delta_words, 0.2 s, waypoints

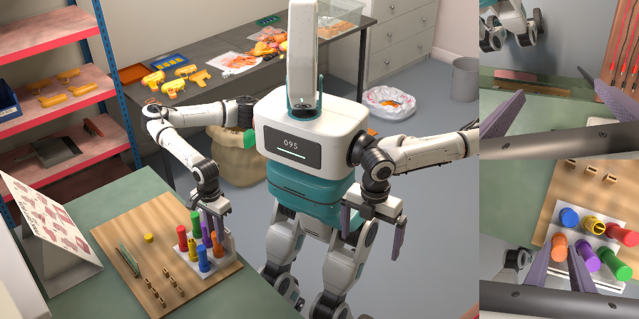R -175 1128 1124, 0 100 -1, -74 0 67, 30. L 254 975 907, 0 100 0, 79 0 -61, 128. Base. Camera 1259, -5 60 80, 100 9 0

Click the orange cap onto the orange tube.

R right 1 down 1 tipaway 1 open 15 L right 0 B500500500
